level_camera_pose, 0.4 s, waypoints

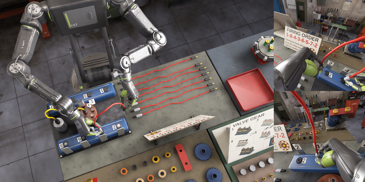R -196 1350 363, 69 72 8, 10 1 -99, 3, tips 14 35 124, 15 61 126, 7 45 63, -10 43 56, -22 42 51. L -61 1264 455, -38 70 -61, -85 0 52, 3, tips 15 -34 124, 16 -58 126, 7 -45 63, -10 -43 55, -22 -42 50. Base. Camera 1458, 0 92 40, 100 0 0
R451837341569572508510501401003t500500500i500500500m500500500r500500500l500500500 L485816364462570439415500552003t500500500i500500500m500500500r500500500l500500500 B500500500

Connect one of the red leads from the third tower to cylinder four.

R451839341569572508510501401000t501510497i501488497l501499500 L485816364462570439415500552000t501490497i501510497
